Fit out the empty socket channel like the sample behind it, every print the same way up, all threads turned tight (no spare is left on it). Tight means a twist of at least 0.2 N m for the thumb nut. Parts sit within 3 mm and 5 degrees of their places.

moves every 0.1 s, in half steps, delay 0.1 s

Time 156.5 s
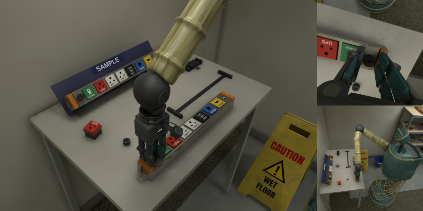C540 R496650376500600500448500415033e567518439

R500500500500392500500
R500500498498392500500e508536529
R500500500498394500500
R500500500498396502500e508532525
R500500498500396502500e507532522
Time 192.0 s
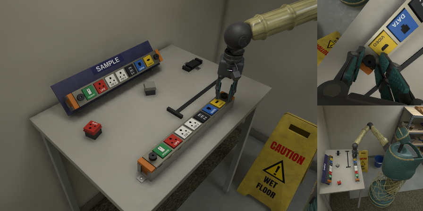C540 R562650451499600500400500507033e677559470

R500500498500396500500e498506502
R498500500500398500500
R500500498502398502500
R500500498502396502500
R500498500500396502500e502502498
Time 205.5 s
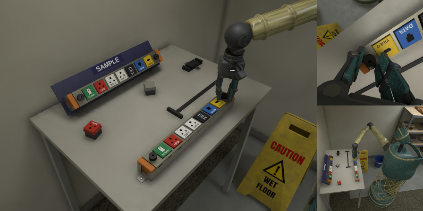C540 R563650451500600500403500474033e677559470

R500500500500396502500
R500500500502396502500
R500498498502396502500
R498498498500396500500e498500500
R498498498500394500500
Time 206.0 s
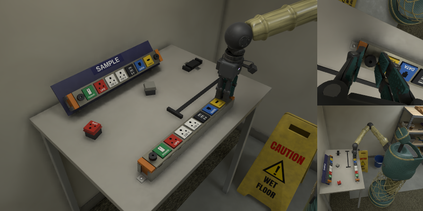C540 R563650451499600500459500409033e677559470

R500500500500394500500
R500498498500396502500e502502500
R500500498500396502500
R500500498502396502500
R498498500502394500500e500504502
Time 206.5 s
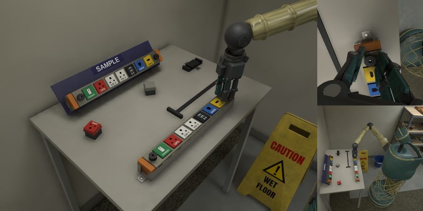C540 R563650451500600499553500415033e677559470

R500498500500394500500
R500500500500396500500
R500500498500396502500
R498498498500396502500
R498498498500396502500e502504500
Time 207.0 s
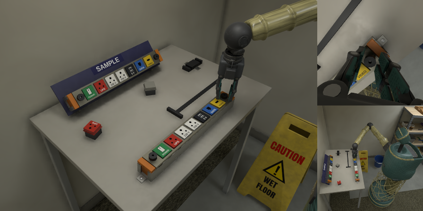C540 R563650451500600500600500507033e677559470

R500500500500396500500
R500500500500396500500
R498498498500396502500e502502500
R498498498500394502500
R500500498500396502500
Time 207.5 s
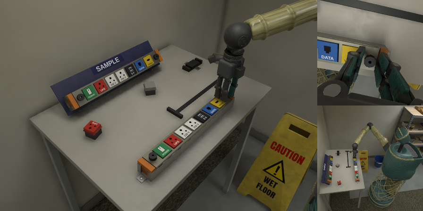C540 R562650451500600499558500581033e677559470

R500500500500414502500
R500498500502442500485e502506500
R500498498502480500500
R500500498500516500500
R500500500500554500500
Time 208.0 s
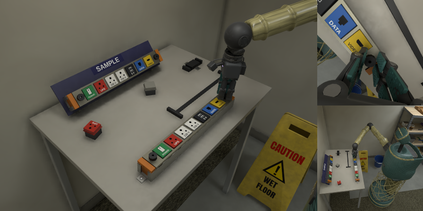C540 R562650451500600500511500599022e677560470

R500500500500586498500
R500500500500602498494
R500500500500604500500e504506500
R500500498500604500500
R500500498500606498500
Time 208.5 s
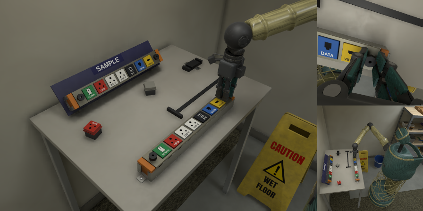C540 R563650451500600500580500559022e677560470

R500500498500606498500
R498500498500604498500e500504502
R498500498500604498500
R498500498498606500500
R498500498498604498500
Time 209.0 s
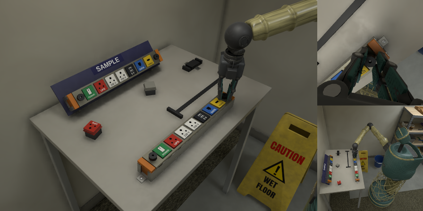C540 R563650451500600500594500466022e678559470

R498500498500604498500
R498500498500604498500e500500500
R498500500500606500500
R498500500500606500500
R498500500500604500500e500502500
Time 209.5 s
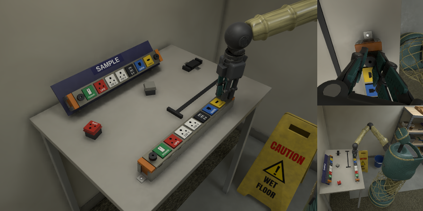C540 R563650451500600500524500403022e677559470

R498500500498604498500
R498500500498606498500
R498500500500604500500e500500500
R498500500500582500500
R500500498500462500500
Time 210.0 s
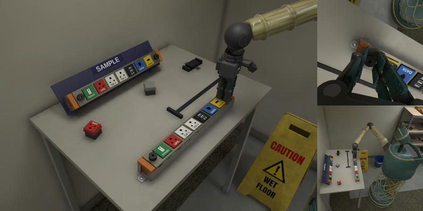C540 R563650451500600500436500423022e677559470

hold
hold
hold
hold
R500498498500508500500
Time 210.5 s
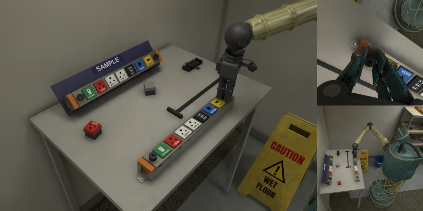C540 R563650451500600500455500411022e677558470

R500498498500516500500
R500498498498514500500
hold
hold
R500498498500514500500
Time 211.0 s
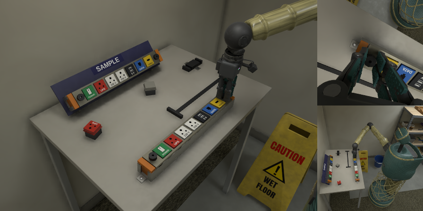C540 R563650451500600499448499414022e677558470

R500498498500524498500
R500498498500518498500
R500500498500508500500
hold
hold
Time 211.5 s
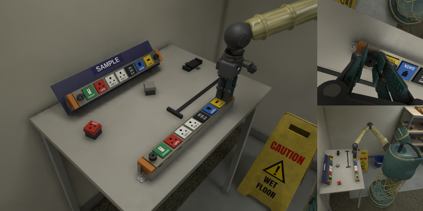C540 R563650451500600500439500420022e677558470

R500500498500508500500
R500500498500514500500
hold
hold
R500498498500504500514
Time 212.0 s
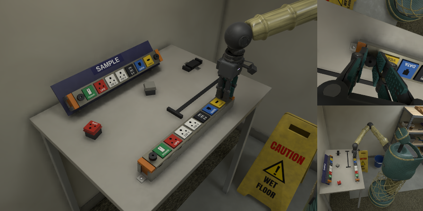C540 R563650451500600500435500424022e677558470

hold
hold
R498500500
hold
R498492498500498500500
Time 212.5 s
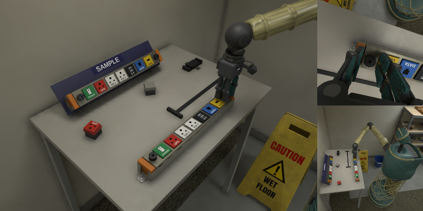C540 R563650451500600500434500425036e677558470

R498484496500496500504
R491474489500486500500
R483470481500474500500e482488503
R470476466500454500500e463480508
R459490451500436500500e439468510
